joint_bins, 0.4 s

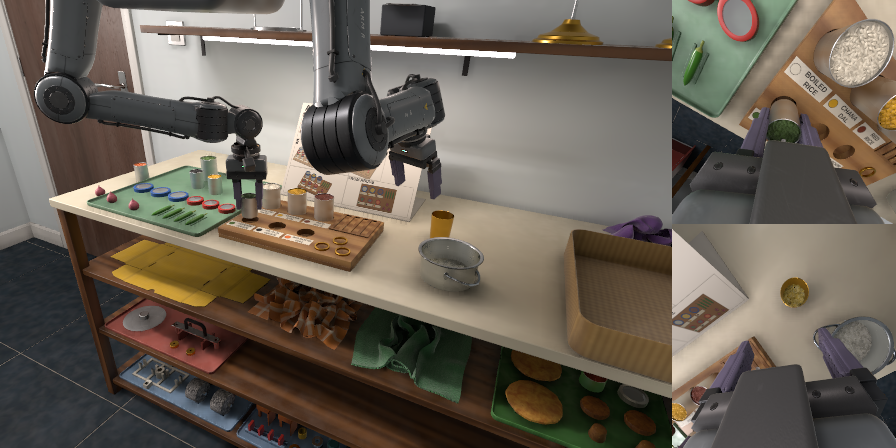R joints -30 13 14 124 -43 -73 64, 315 -337 958, 32 -13 -94, -39 -92 0, 94. L joints -16 18 -51 110 21 -85 62, 198 62 870, 0 0 -100, 50 -87 0, 41. Torso joints 617. Base. Camera -593 -548 1289, 82 38 -43, 43 -90 3

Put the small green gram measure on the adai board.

128 128 128 128 128 128 128 255 127 125 130 121 127 134 127 85 128 128 128 128
